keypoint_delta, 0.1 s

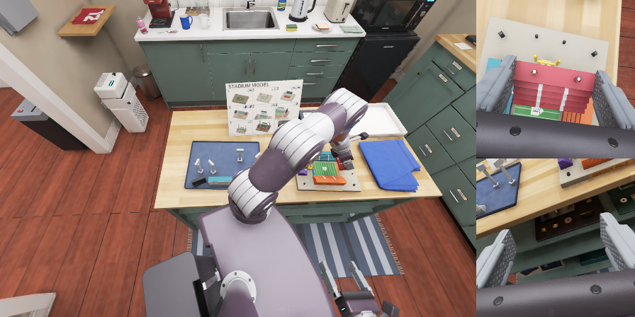R 327 671 -9, -7 39 92, 98 19 -1, 94. L 520 717 425, 61 79 0, 0 0 -100, 84. Base. Head 67 60. Camera 864, 0 86 51, 100 0 0

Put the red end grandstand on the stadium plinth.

R500500500499499500499500500 L554505507502498509503498489 B500500500 E499500
